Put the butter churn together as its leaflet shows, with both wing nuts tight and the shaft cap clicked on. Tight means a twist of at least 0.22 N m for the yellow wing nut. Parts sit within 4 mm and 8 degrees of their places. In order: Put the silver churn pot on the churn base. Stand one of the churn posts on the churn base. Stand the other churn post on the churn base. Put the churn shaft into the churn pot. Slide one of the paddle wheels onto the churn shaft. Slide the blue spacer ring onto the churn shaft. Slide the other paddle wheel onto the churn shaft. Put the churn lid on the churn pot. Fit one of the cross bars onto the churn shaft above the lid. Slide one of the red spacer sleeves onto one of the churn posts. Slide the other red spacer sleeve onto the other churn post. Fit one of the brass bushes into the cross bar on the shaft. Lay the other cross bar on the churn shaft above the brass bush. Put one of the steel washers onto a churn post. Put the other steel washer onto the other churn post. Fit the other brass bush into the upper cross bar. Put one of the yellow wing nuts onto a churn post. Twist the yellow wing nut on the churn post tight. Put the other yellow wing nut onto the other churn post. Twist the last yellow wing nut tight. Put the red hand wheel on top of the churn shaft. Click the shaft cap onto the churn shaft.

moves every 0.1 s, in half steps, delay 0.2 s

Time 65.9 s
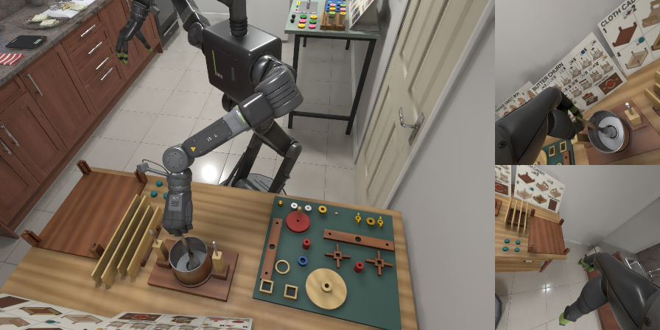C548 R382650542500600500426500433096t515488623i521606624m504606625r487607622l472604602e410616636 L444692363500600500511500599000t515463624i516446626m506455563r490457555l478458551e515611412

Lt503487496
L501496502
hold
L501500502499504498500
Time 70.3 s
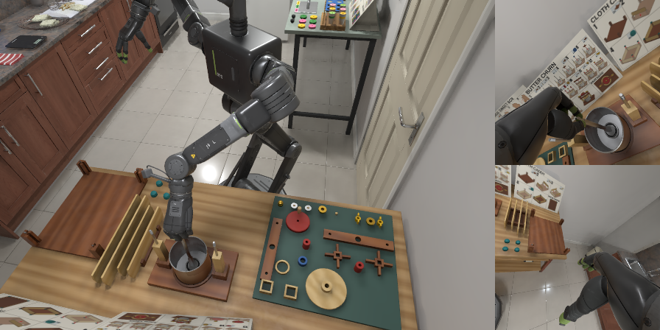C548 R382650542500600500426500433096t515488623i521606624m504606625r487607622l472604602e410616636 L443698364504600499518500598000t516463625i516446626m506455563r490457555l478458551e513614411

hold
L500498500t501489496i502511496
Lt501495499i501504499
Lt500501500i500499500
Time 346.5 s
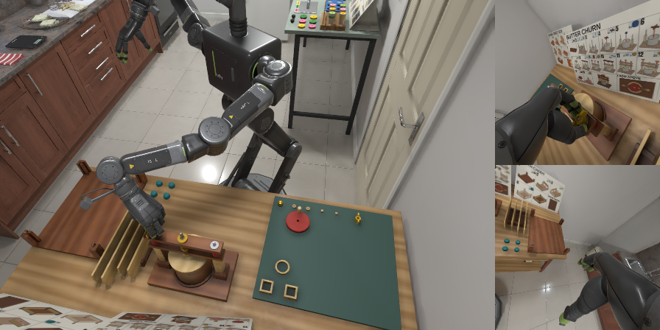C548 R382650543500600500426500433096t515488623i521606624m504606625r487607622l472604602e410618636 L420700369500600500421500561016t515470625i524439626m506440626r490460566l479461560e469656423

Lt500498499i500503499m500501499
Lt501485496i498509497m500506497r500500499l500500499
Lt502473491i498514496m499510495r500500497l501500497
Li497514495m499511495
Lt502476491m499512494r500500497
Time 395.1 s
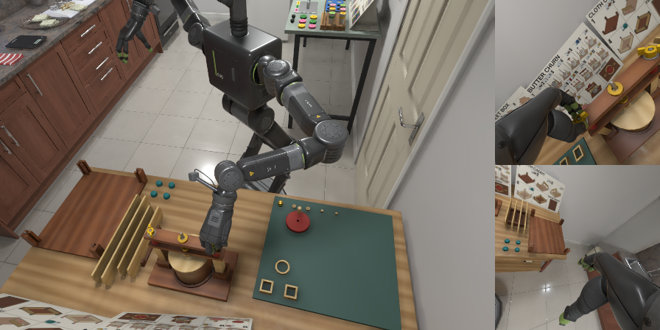C548 R382650543500600500426500433096t515488623i521606624m504606625r487607622l472604602e409618636 L468700358501600500550500586010t520467624i523441626m506443624r490457556l478458551e554651411

L500500500501574502500t493469486i497518492
L500500500500574500500
L500500500500576500500
L497500500500576500500
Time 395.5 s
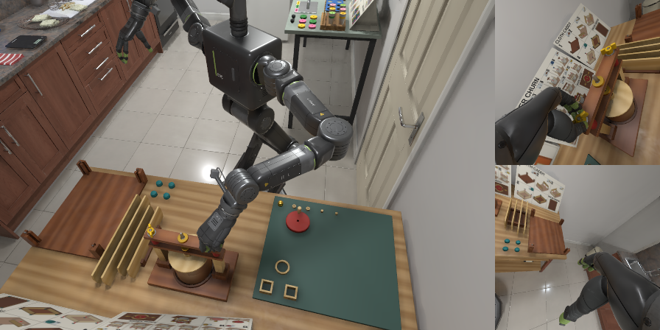C548 R382650543500600500426500433096t515488623i521606624m504606625r487607622l472604602e409618636 L468700358500600500585500553010t520467624i525441626m507443624r490457556l478458551e555651411

L497500500500574500500
L498500501500574500500t495471487m499510495
L500500500500574500500i495518493m499509495
L500500500500564500500i495520492
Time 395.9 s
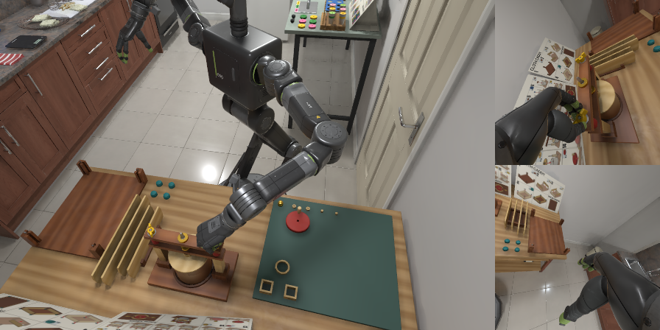C548 R382650542500600500426500433096t515488623i521606624m504606625r487607622l472604602e409618636 L468700358500600500600500507009t517466624i526440626m507445624r490457556l478458551e548653408

L500498500500546500500
L500498500500496500500
Li493519492m499503499
Li493521491m500499501
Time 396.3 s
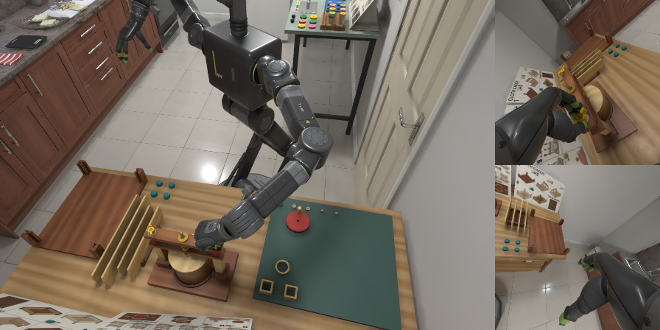C548 R382650542500600500426500433096t515488623i521606624m504606625r487607622l472604602e409618636 L468700358499600500596501472006t515465624i527440626m506449621r490457556l478458551e540654406

Lt499472487i493523490
hold
Li493520492
Lt499478491i493517494
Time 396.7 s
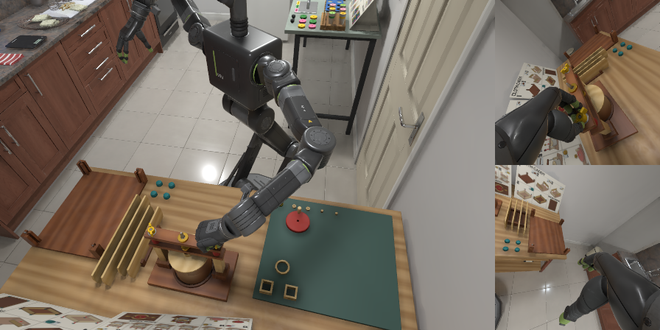C548 R382650542500600500426500433096t515488623i521606624m504606625r487607622l472604602e409618636 L468700358499600500598501481005t514464624i528439626m506450621r490457556l478458551e542654407

Lt499491497i498506498
Lt501501500i502500500
Lt501502500i501500500m500499500
Lt500502500i501499500m500498500
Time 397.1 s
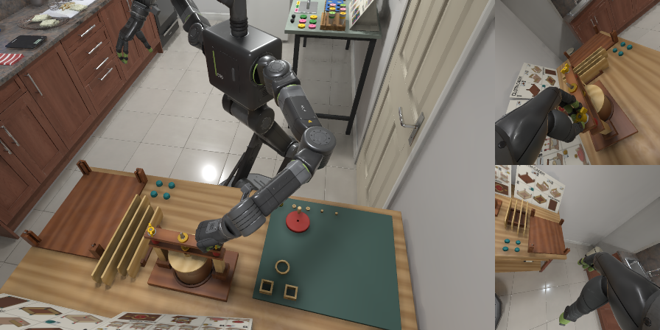C548 R382650542500600500426500433096t515488623i521606624m504606625r487607622l472604602e409618636 L468700358499600500598501481006t514465624i527438627m506449622r490457556l478458551e542654407

Lt499502499i501498499m500496500
Lt499504500i500495499m500492501r500501501l500500501
Lt500511500i499491499m500483503r500502504l500501504
Lt500515501i497487499m500476503r500501503l501503504
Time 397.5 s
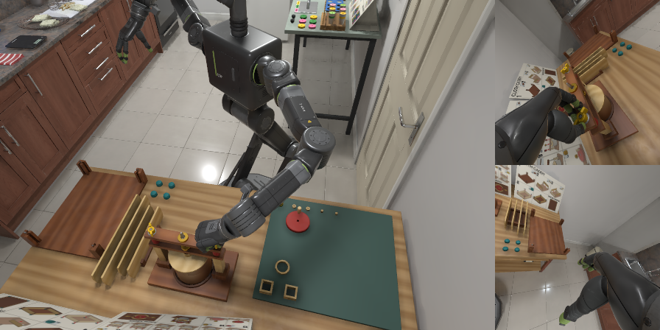C548 R382650542500600500426500433096t515488623i521606624m504606625r487607622l472604602e409618636 L468700358499600500598501480013t514468623i528435626m506446621r490457556l478458551e542654407

Lt501512501r500502506l500501504
Li497495500m500491501r500500504
Lr500500504l500500502
Lr500500502
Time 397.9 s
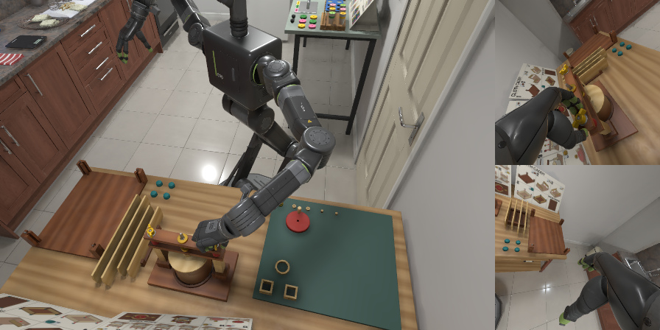C548 R382650542500600500426500433096t515488623i521606624m504606625r487607622l472604602e409618636 L468700358499600500598501480044t515482624i525423625m506424624r490459561l478460555e542654407

Lr500500502l500500502
Li500501500r500500502l500500502
Lt500499500r500500502
Lr500501501l501500501
Lr500501501l501500501
L498490501t500505500i500495500m500495501
L498472501t500508500i500492500m500492501l500501501
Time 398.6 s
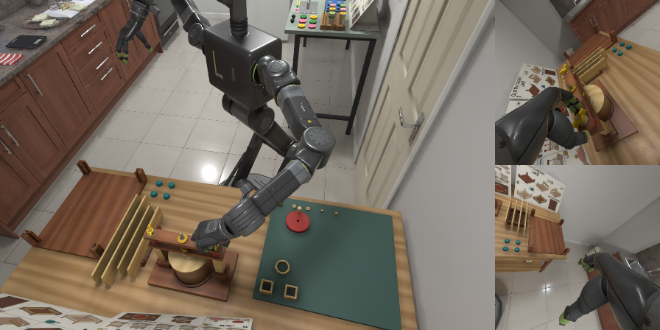C548 R382650542500600500426500433096t515488623i521606624m504606625r487607622l472604602e409618636 L468700358499600500598501480044t515483625i524424625m506423625r490460566l479460559e542654407

L501454502500498500500m500493500
L502440503500496500500
L511444509500488500500
L523462518500474500500
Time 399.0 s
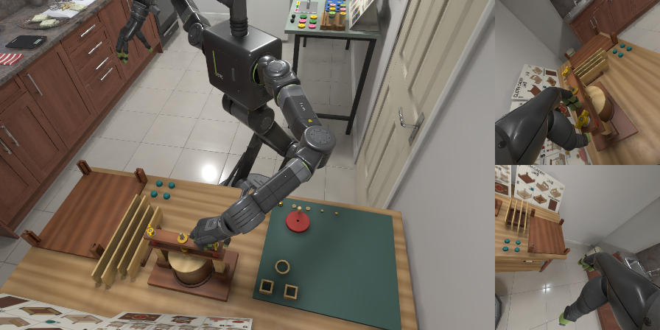C548 R382650542500600500426500433096t515488623i521606624m504606625r487607622l472604602e409618636 L468694358499600500598501481058t515490625i524417625m506416625r490460566l478461560e543652407

L540482528500460500500
L551494537500448500500
L559498542500440500500
L560498543500438500500
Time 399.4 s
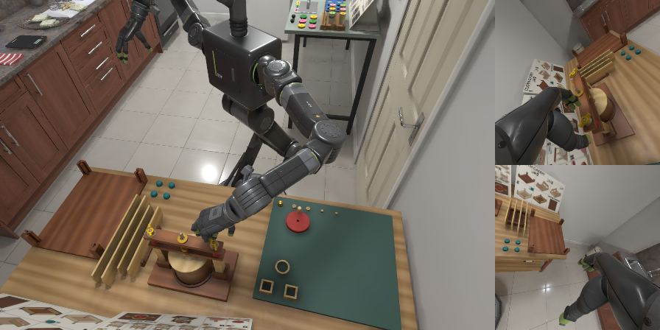C548 R382650542500600500426500433096t515488623i521606624m504606625r487607622l472604602e409618636 L474688362500600500600500501060t515490625i524416625m506416625r490460566l478461560e557649412

L558506544503438500500
L557520543503438500500
L556534541500438500500
L556542541500438500500e558484554
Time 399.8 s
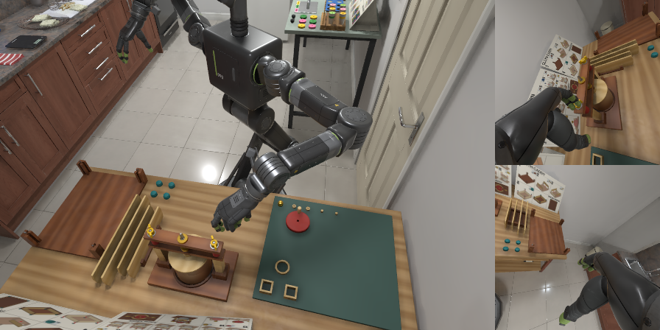C548 R382650543500600500426500433096t515488623i521606624m504606625r487607622l472604602e409618636 L488689372500600500589500546060t515490625i524416625m506416625r490460566l478461560e574645423

L557548543502438499500
L556548541503438500500
L557550543500436500500
L559550542500436500500
